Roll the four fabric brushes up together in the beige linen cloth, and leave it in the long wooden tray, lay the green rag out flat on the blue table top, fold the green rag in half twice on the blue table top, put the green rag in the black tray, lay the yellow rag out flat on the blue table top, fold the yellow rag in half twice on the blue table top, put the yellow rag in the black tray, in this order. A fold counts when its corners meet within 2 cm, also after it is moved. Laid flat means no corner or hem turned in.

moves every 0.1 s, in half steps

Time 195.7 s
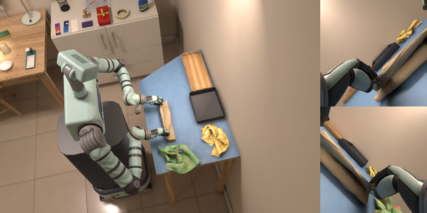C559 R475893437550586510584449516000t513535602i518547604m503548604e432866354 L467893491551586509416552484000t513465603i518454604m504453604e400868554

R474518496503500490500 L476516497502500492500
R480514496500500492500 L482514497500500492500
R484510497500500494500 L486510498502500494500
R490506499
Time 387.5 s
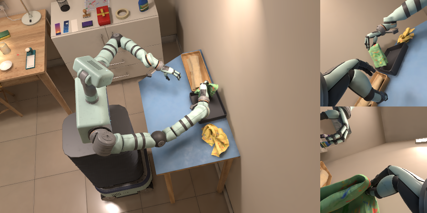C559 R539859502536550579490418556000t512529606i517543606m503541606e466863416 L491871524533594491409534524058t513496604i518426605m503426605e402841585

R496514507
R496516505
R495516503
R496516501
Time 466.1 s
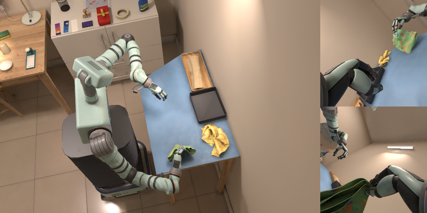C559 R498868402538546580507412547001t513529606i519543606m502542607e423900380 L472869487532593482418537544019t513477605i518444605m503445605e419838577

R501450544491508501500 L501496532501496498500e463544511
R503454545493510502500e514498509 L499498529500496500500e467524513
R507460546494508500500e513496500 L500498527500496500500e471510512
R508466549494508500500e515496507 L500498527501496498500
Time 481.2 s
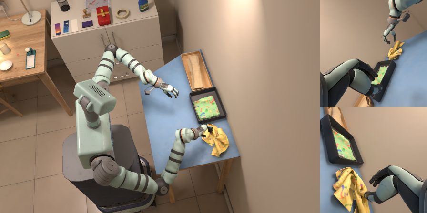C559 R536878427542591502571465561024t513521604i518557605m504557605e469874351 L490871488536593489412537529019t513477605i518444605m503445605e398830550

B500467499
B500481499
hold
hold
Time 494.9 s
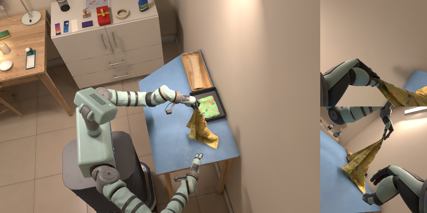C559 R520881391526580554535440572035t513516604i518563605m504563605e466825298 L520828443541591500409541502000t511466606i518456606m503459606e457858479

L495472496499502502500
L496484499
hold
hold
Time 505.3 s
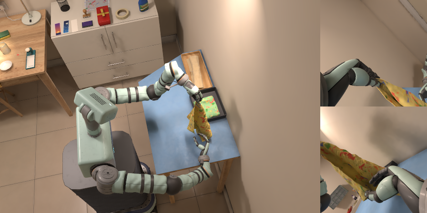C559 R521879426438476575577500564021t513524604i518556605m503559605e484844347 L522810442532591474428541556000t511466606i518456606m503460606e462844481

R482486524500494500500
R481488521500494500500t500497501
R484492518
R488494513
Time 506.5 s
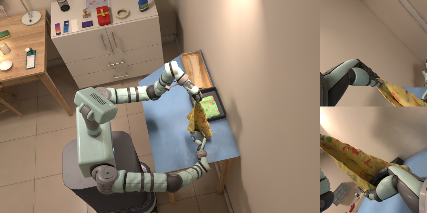C559 R516877432435476572574500567016t513526605i518555605m504553605e485843349 L521810442532591474428541556000t511466606i518456606m503460606e462844481

Rt500505500i500496500m500495500
Rt500505500m500495500
Rt500505500i500496500m500495500
Rt500505500i500496500m500495500
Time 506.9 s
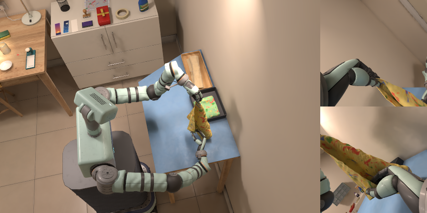C559 R516877432435476572574500567006t513531605i518551605m504548605e485843349 L521810442532591474428541556000t511466606i518456606m503460606e462844481

Rt500505500i500496500m500495500
Rt500506500i500496500m500495500
Rt500506500i500496501m500495500
Rt500507499i500495500m500494499
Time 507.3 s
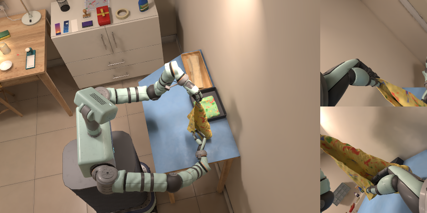C559 R516877432435476572574500567000t513534606i518548606m503544607e485843349 L521810442532591474428541556000t511466606i518456606m503460606e462844481

Rt500505499i500493499m500494499
Rt500504499i500491498
hold
Rt500511497i499495498
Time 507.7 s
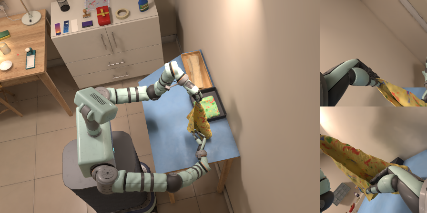C559 R516877432435476572574500567000t513531607i519544606m503542607e485843349 L521810442532591474428541556000t511466606i518456606m503460606e462844481

Rt501516496i499494498m501494497
Rt501520494i498492497m501493496
hold
hold
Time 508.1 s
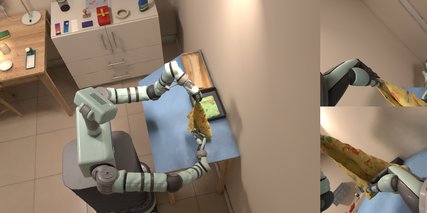C559 R516877432435476572574500567000t513534606i518545606m503541607e485843349 L521810442532591474428541556000t511466606i518456606m503460606e462844481

hold
hold
hold
hold
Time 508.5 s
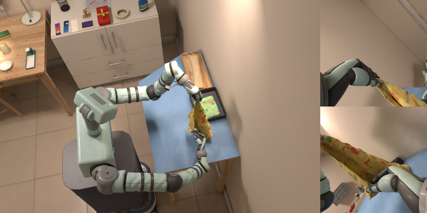C559 R516877432435476572574500567000t513534606i517545606m503541607e485843349 L521810442532591474428541556000t511466606i518456606m503460606e462844481

hold
hold
hold
hold
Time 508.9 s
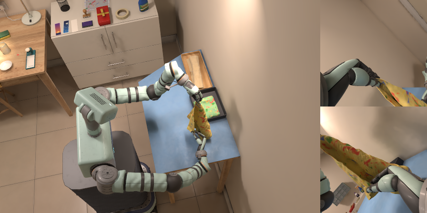C559 R516877432435476572574500567000t513534606i517545606m503541607e485843349 L521810442532591474428541556000t511466606i518456606m503460606e462844481

R499490491495500494500 L497498503500498500500
R502484482491502489500 L496498505499496502500
R503478471490504486500 L494498506499494502500
R504474468486504483500 L491500508499492502500
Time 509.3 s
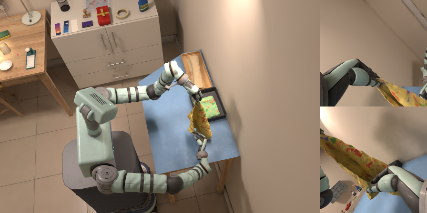C559 R517875428435484574575499566000t513534606i517545606m503541607e485837345 L521810443532591475426540554000t511466606i518456606m503460606e461844482

R504472466484506483500 L493502510497490503500
R506470466485506481500 L493502510497490503500
R506468468485506481500e498446474 L493502510499490504500
R505468470483506480500 L494502513497490503500
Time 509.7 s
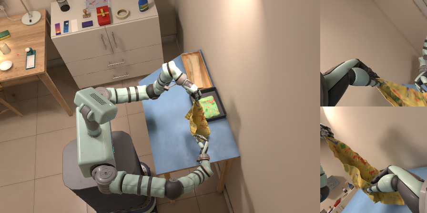C559 R519870421438502578578495562000t513534606i517545606m503541607e485825337 L520812445531592476421539548000t511466606i518456606m503460606e461845484

R505468472483506480500 L494502513497492501500
R504468474485506481500 L492502512497492501500
R503468476485506481500 L491504514495490503500
R503468476484506483500 L493504515495490503500e496512501
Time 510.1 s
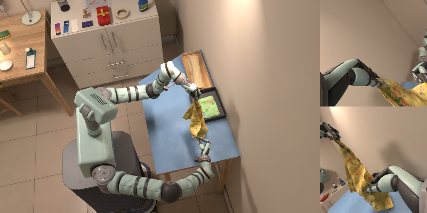C559 R521864415444521580580491559000t513534606i517545606m503541606e483814330 L519813448532592475418539541000t511466606i518456606m503460606e460847486

R503466476484506483500e483468467 L493506517497492501500e496514499
R503466478485508481500 L493506517497492501500
R503466478486508479500 L495506517495490503500
R505464478485506481500 L495508517495490503500
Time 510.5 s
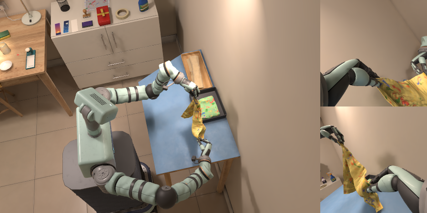C559 R522859411451535580582487556000t513534606i517545606m503541606e478806323 L519815451532591475415539535000t511466606i518456606m503460606e459850487

R504464480485508481500 L493510517495492503500
R502466482485508481500 L493508517495492503500
R501466484485508481500 L493508517496490501500
R503466484485510481500 L493510517496490501500
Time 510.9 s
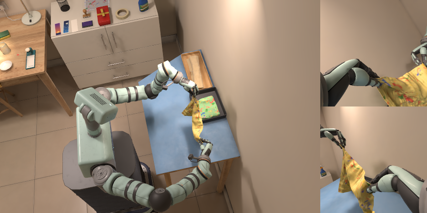C559 R524851406465553577583479552000t513534606i517545606m503541606e473797318 L518818455532591474412539526000t511466606i518456606m503460606e457853490

R502464486485510481500 L493510515494492500500
R501464490484510483500 L493510515494492500500
R500466494484510483500 L493510515495492503500
R500466494484512483500 L495510515495490503500
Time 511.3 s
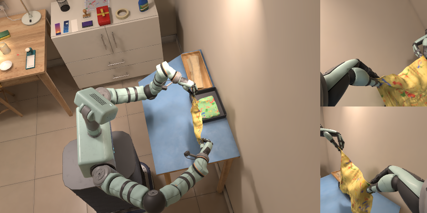C559 R525844403479566573584474548000t513534606i517545606m503540606e468790315 L517821458533590472410539519000t511466606i518456606m503460606e455856491

R499466496484512483500 L496510513496490501500
R499466496486512483500 L495510511496492499500
R499466497486512483500 L495512511496492501500
R499466497486514483500 L495512511494490500500
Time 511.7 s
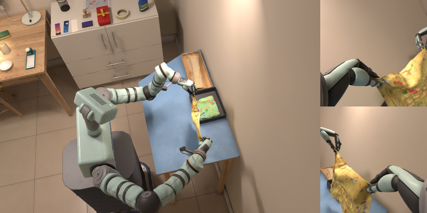C559 R526839402493574567584468544000t513534606i517545606m503540606e463785312 L517823460535589471409540512000t511466606i518456606m503460606e453860492

R499466497484514483500 L494512513494490498500e490522493
R498468499486514485500 L493512510496492499500
R497470501487514488500 L493512508496492499500
R497474501487512488500e495492503 L496512507496492499500
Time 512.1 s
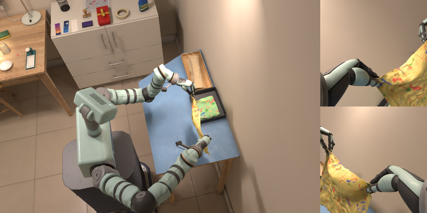C559 R527832401511581557585462538000t513534606i517545606m503540606e460781312 L516827463538588470409541503000t511466606i518456606m503460606e450864491

R497478501489510488500e497496501 L496508507496494499500
R498482499494508492500 L497504503498496499500
R498488499497504497500 L497500501
hold
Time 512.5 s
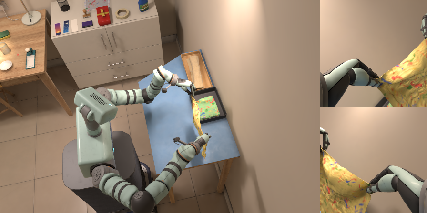C559 R527829401519583552584459535000t513534606i517545606m503540606e459780312 L516829464539587470409541499000t511466606i518456606m503460606e449867491

hold
R497498501
hold
hold
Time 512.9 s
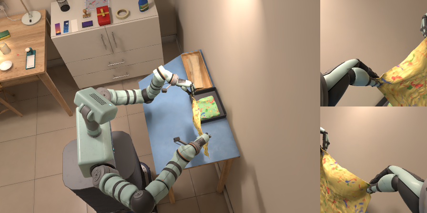C559 R527829401519584552584459535000t513534606i517545606m503540606e459780312 L516829464539587470409541499000t511466606i518456606m503460606e449867491

hold
hold
hold
hold
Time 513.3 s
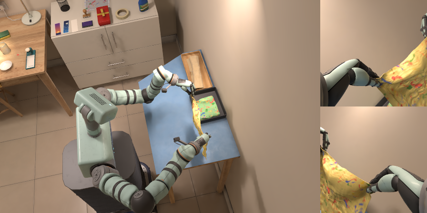C559 R527829401519584552584459535000t513534606i517545606m503540606e459780312 L516829464539587470409541499000t511466606i518456606m503460606e449867491

hold
hold
hold
hold
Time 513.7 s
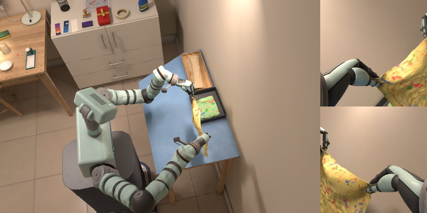C559 R527829401519584552584459535000t513534606i517545606m503540606e459780312 L516829464539587470409541499000t511466606i518456606m503460606e449867491

hold
hold
hold
hold
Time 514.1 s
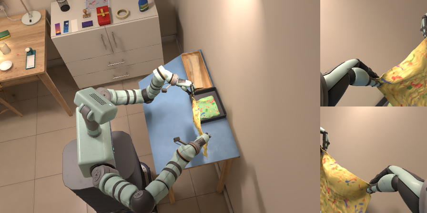C559 R527829401519584552584459535000t513534606i517545606m503540606e459780312 L516829464539587470409541499000t511466606i518456606m503460606e449867491

hold
hold
hold
R500496500 L499498502 B499500500
R504496501 L503498503 B497500500
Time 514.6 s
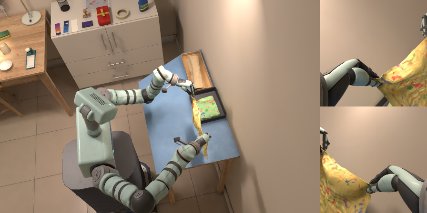C559 R528829401519584552584460535000t513534606i517545606m503540606e459780312 L516829464539587470409541499000t511466606i518456606m503460606e449867491

R507496504 L508496502 B495499500
R509496505 L510494503 B493499500
R513498504 L513496504 B490499500
R519498506 L519496506 B488499500
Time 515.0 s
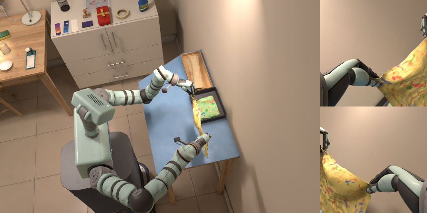C559 R528829401518584552585460535000t513534606i517545606m503540606e457780314 L516829464539587470409541499000t511466606i518456606m503460606e447866490

R521496507 L521496507498500499500 B487499500
R523496507 L523496507 B486499500
R525496508 L527498508 B486498501
R527496508 L527496508 B485498501
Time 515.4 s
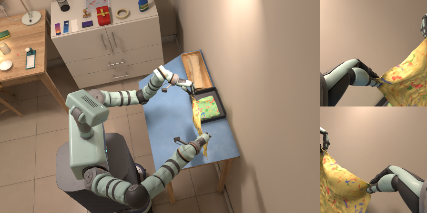C559 R528828401518584552584460535000t513534606i517545606m503540606e454779317 L516829464539587469409541499000t511465606i518456606m503460606e442864488

R527498506 L525496506 B485499500
R524496505 L523496507 B486499500
R521496507 L520496508 B487499500
R521496507 L520498508 B488499500
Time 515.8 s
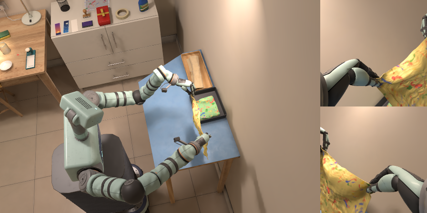C559 R527829401518584552584460535000t513534606i517545606m503540606e450777322 L516829464539587469409541499000t511465606i518456606m503460606e437861486

R517498505 L517498505 B490499500
R513496504 L513496504 B492499500
R510498501 L510496501 B494499500
R503498503
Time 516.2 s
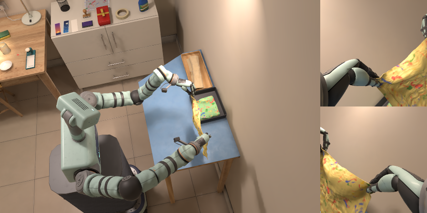C559 R527829401518584552584460535000t513534606i517545606m503540606e447776325 L516829464539587469409541499000t511466606i518456606m503460606e435859485

L500498500
R500496500
hold
hold
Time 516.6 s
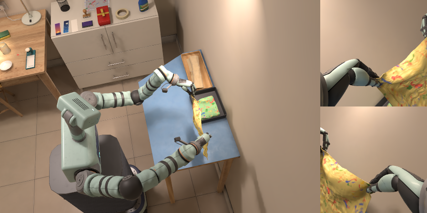C559 R528829401518584552584460535000t513534606i517545606m503540606e447776325 L516829464539587469409541499000t511466606i518456606m503460606e435859485

hold
hold
L496496499
hold
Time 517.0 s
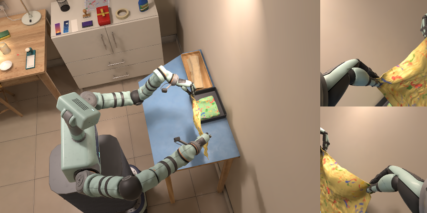C559 R528828401519584552584459535000t513534606i517545606m503540606e447776325 L516829464539587469409541499000t511466606i518456606m503460606e435860485

hold
hold
hold
hold
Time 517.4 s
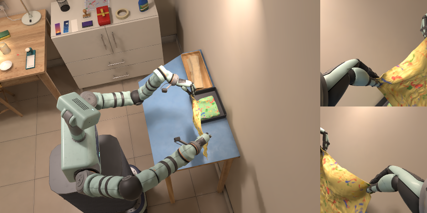C559 R528828401519584552584460535000t513534606i517545606m503540606e447776325 L516829464539587469409541499000t511465606i518456606m503460606e435860485

hold
hold
hold
hold
hold
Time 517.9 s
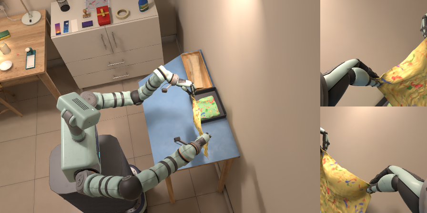C559 R528828401519584552584460535000t513534606i517545606m503540606e447776325 L516829464539587469409541499000t511466606i518456606m503460606e435860485

hold
hold
hold
R499510502 L499510504
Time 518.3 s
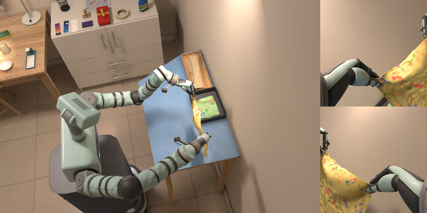C559 R528828401519584552584460535000t513534606i517545606m503540606e447776325 L516829464539587469409541499000t511466606i518456606m503460606e435860485

R498526506 L500524508
R498538508 L499534510
R496544505 L496540511
R486546504501498498500 L484546510503502499500
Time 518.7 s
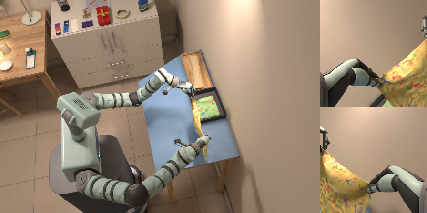C559 R528838402519584551584460535000t513534606i517545606m503540606e452786320 L516838466539587469409541499000t511466606i518456606m503460606e431865485

R474544502499496496500 L473544506505502497500
R463538499500496494500 L463536499504500495500
R456528495500498494500 L456528495502500494500
R450522491502498492500 L450522491502502494500
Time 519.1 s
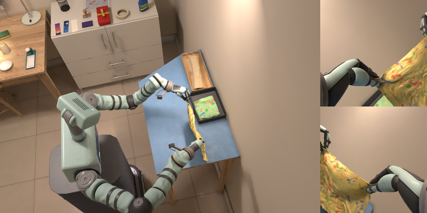C559 R520846402522583551582456537000t513534606i517545606m503540606e454800310 L508846466543586471411545501000t511466606i518456606m503460606e424875487

R444520491502498492500 L447520490500502494500e464542495
R444520491502498494500 L445520489500502494500e461542492
R446522492502498494500 L446522492502500494500
R448526492502498494500 L450524493502500494500
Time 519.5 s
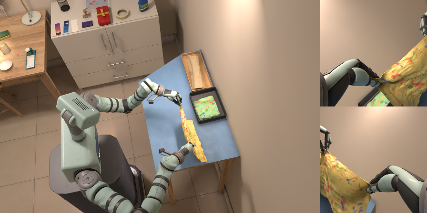C559 R508852399526581553579451537000t513534606i517545606m503540606e452809302 L496852464547584472413550502000t511466606i518456606m503460606e414884486

R452528491502498494500 L452528491499502496500
R454530492502498494500e493530483 L452530491501502496500
R454532492501498496500 L454530492501500496500
R454532492501498496500 L456532493499500496500
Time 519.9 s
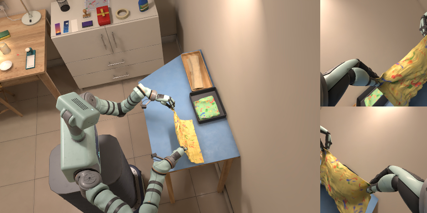C559 R500858398528579554577448537000t513534606i517545606m503540606e450815297 L488858462550582472415552502000t511466606i518456606m503460606e403892484

R456534493502498494500 L456534493502502494500e446536485
R456534493 L456534493502502494500e443532482
R458536493501500496500 L458534493
R458536495502498494500 L460536494501500496500
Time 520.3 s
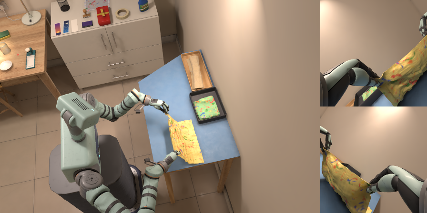C559 R489867396531577555574444537000t513534606i517545606m503540606e448824293 L477867460553580473417556503000t511466606i518456606m503460606e389899481

R458538493501498496500 L460538494500500494500
R460538494501498496500 L460538494
R462538494501498496500e493534496 L462540494501500496500e430512497
R464540495501500496500e495534496 L462540494501502496500e426504510
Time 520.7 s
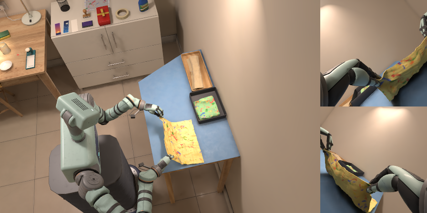C559 R481876394533576557572441537000t513534606i517545606m503540606e446832291 L469876459556578473419559503000t511466606i518456606m503460606e373904478

R464540495499500496500e491538495 L464540495501502496500e427502505
R464540495500498494500e489540495 L466542496501500496500
R464542493e489540496 L466542494501500496500
R469540492501498496500e488536498 L469540492501502496500
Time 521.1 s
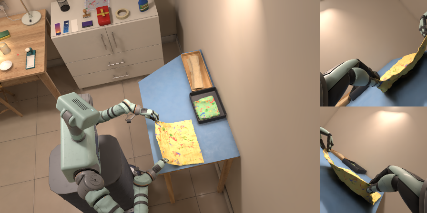C559 R474885393535575557570439538000t513534606i517545606m503540606e443841290 L462885458558577474421561504000t511466606i518456606m503460606e357904476

R474534496 L474534496501502496500
R480528498501500498500 L480528498
R486520498499500497500 L484522499
R492510500 L492510500
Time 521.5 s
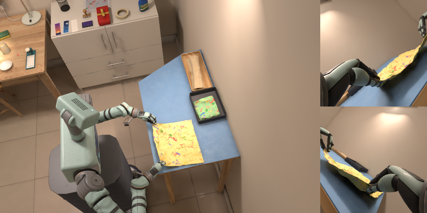C559 R470891392536574557568437538000t513534606i517545606m503540606e441847290 L458892457559576474422563505000t511466606i518456606m503460606e348902475

L496502499
L498498499501500498500
R498496499
hold
hold
